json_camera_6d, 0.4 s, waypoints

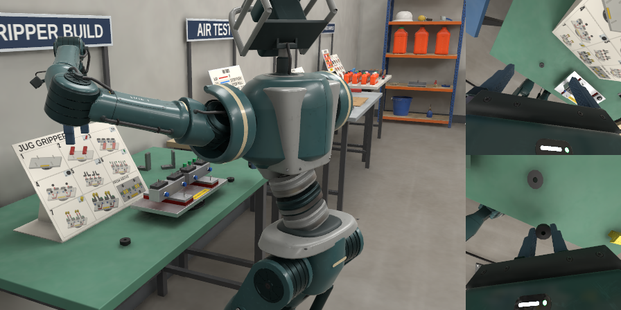R 75 36 1774, -1 96 26, -25 -26 93, 28. L -392 -53 1162, 0 96 27, -2 -27 96, 110. Base. Camera 578, 0 -96 -27
{"right": {"position": [0.075, 0.036, 1.774], "rotation": [-0.967, 0.060, -0.247, -0.254, -0.257, 0.932], "gripper": 0.028}, "left": {"position": [-0.392, -0.053, 1.162], "rotation": [-1.000, 0.007, -0.019, -0.020, -0.273, 0.962], "gripper": 0.110}, "base": [0.000, 0.000, 0.000]}

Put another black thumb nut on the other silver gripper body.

{"right": {"position": [0.052, 0.043, 1.691], "rotation": [-0.650, 0.192, -0.735, -0.760, -0.168, 0.628], "gripper": 0.000}, "left": {"position": [-0.392, -0.053, 1.162], "rotation": [-1.000, 0.009, -0.018, -0.020, -0.276, 0.961], "gripper": 0.110}, "base": [0.000, 0.000, -0.001]}
